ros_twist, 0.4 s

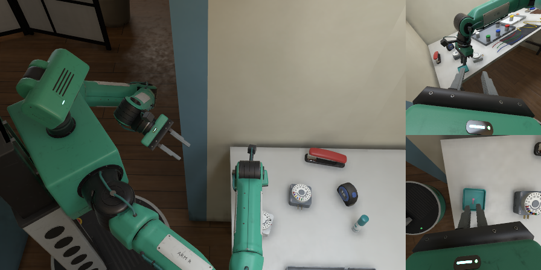R 506 -329 67, 28 18 -94, 83 -55 14, 14. L 338 -164 227, 41 -81 -41, -89 -26 -36, 40. Camera 32 -734 1214, 33 48 -82, 82 -57 -1

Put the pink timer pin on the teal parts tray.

right_twist: {linear: {x: -0.112, y: 0.022, z: 0.126}, angular: {x: 0.01, y: 0.00, z: 0.00}}
right_gripper: {position: 0.040}
left_twist: {linear: {x: -0.001, y: 0.001, z: 0.000}, angular: {x: 0.00, y: 0.00, z: 0.00}}
left_gripper: {position: 0.040}
